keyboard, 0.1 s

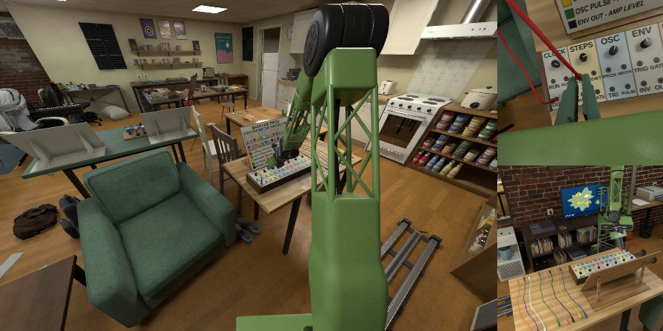R 121 575 801, -29 84 46, 84 -2 55, 9. Base. Head -2 35. Camera 1493, 0 57 82, 100 0 0

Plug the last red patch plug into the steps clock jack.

> a2 f8 w1 x9
